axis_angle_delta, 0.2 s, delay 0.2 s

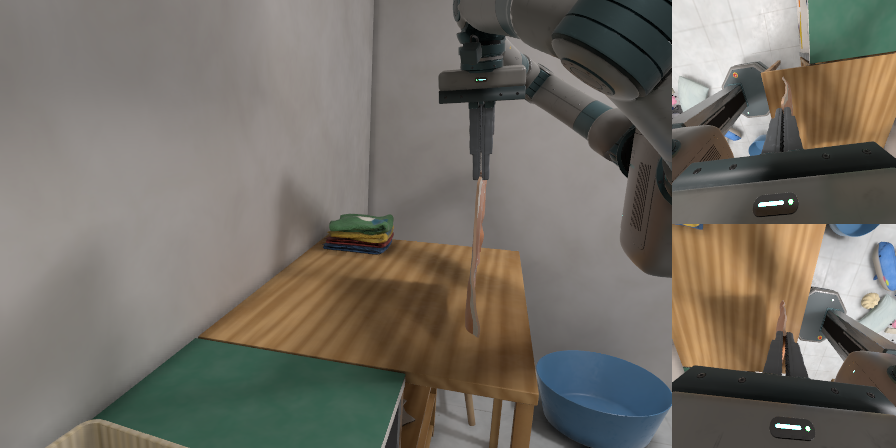R 424 -234 1138, -7 13 -99, -100 -1 7, 6. L 421 231 1138, -7 -13 -99, 100 0 -7, 2. Base. Camera 403 1108 1254, 29 -93 -24, -95 -30 1

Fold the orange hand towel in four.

right position: 0.0 0.0 0.0; rotation: -0.92 0.33 0.20 0.1; gripper: 0.4
left position: 0.0 0.0 0.0; rotation: 0.83 0.36 0.42 0.2; gripper: 0.0
base: 0.0 0.0 0.0
